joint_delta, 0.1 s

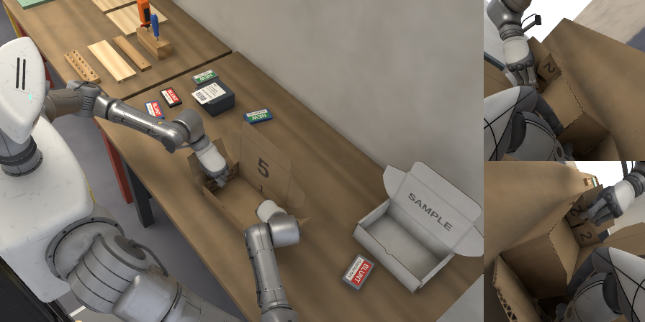R joints 31 48 -60 109 45 -34 -37, 595 -135 36, 51 2 -86, -2 100 1, 0, tips 19 44 122, 19 58 124, 7 48 68, -11 47 60. L joints 32 44 -57 114 55 -52 -25, 533 97 45, 17 1 -98, -8 100 0, 0, tips 19 -44 121, 20 -58 122, 7 -47 72, -11 -45 64. Torso joints 794. Base. Camera 61 -603 1176, 41 49 -77, 79 -61 3

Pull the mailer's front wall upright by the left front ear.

R426474535501360545493500t499509497i501493497m500500500r500500500 L500499499497501502498501t500493498i501506498m500500497r500500498
